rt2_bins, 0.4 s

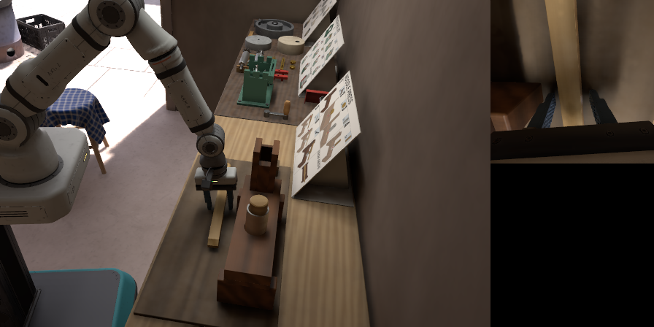R 574 -59 27, 13 -3 -99, -98 17 -14, 51. Base. Camera 508 -912 812, 12 80 -59, 99 -10 7

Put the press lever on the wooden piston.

0 128 128 128 127 126 127 255 128 128 128
